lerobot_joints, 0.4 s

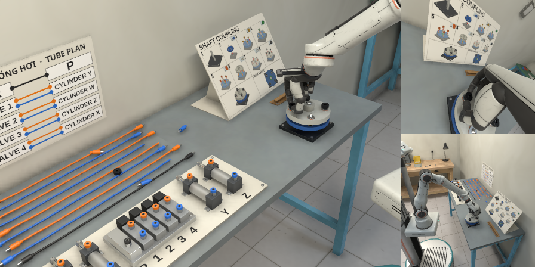R joints -21 12 122 -65 36 81, 596 124 77, 0 0 -100, 92 -40 0, 12, tips 24 42 155, 25 87 156, 9 64 98, -14 59 88, -31 58 79. Torso joints 516. Base. Camera -411 1036 880, 73 -39 -56, -50 -87 -4
{"j1.pos": -21.2, "j2.pos": 11.9, "j3.pos": 121.9, "j4.pos": -65.2, "j5.pos": 35.5, "j6.pos": 81.4, "grip.pos": 9, "thumb_x.pos": 24.4, "thumb_y.pos": 42.2, "thumb_z.pos": 154.9, "index_x.pos": 25.4, "index_y.pos": 87.5, "index_z.pos": 155.6, "middle_x.pos": 8.9, "middle_y.pos": 63.6, "middle_z.pos": 98.4, "ring_x.pos": -14.0, "ring_y.pos": 58.9, "ring_z.pos": 88.4, "little_x.pos": -31.1, "little_y.pos": 58.0, "little_z.pos": 79.1, "t1.pos": 515.5, "forward.pos": 0.0, "left.pos": 0.0, "turn_left.pos": 0.0}

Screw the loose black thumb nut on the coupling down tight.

{"j1.pos": -21.3, "j2.pos": 11.9, "j3.pos": 121.8, "j4.pos": -65.2, "j5.pos": 35.7, "j6.pos": 81.4, "grip.pos": 8, "thumb_x.pos": 9.6, "thumb_y.pos": 44.5, "thumb_z.pos": 155.1, "index_x.pos": 39.5, "index_y.pos": 85.7, "index_z.pos": 155.8, "middle_x.pos": 8.8, "middle_y.pos": 63.6, "middle_z.pos": 98.5, "ring_x.pos": -14.0, "ring_y.pos": 58.9, "ring_z.pos": 88.6, "little_x.pos": -30.3, "little_y.pos": 58.1, "little_z.pos": 78.3, "t1.pos": 515.6, "forward.pos": 0.1, "left.pos": 0.2, "turn_left.pos": 0.0}
